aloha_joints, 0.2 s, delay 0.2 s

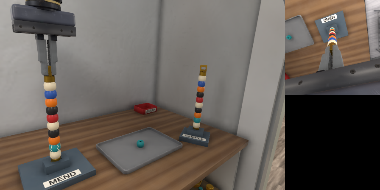R joints -24 37 54 0 89 19, 549 214 263, 0 1 -100, -8 100 1, 5. Torso joints 441. Base. Camera 104 268 314, 80 -55 -24, -56 -83 4
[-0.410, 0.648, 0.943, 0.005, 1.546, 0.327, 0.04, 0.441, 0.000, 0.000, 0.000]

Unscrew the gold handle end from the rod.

[-0.410, 0.638, 0.957, 0.003, 1.533, -0.613, 0.00, 0.440, 0.000, 0.000, 0.000]
